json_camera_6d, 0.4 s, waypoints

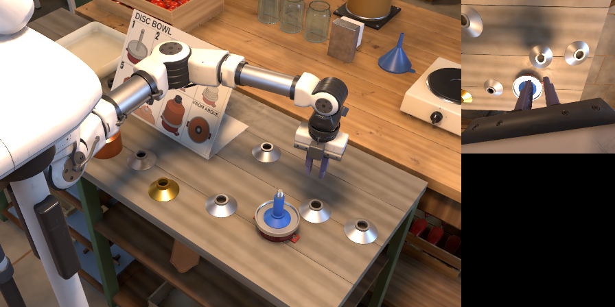R 202 41 1313, -2 72 70, 92 29 -27, 22. Base. Camera 1087, 1 -73 -68
{"arm": {"position": [0.202, 0.041, 1.313], "rotation": [0.402, -0.631, 0.664, 0.916, 0.294, -0.274], "gripper": 0.022}, "base": [0.000, 0.000, 0.000]}

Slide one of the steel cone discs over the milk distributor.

{"arm": {"position": [0.208, 0.071, 1.349], "rotation": [0.402, -0.632, 0.663, 0.916, 0.294, -0.275], "gripper": 0.058}, "base": [0.000, 0.000, 0.000]}
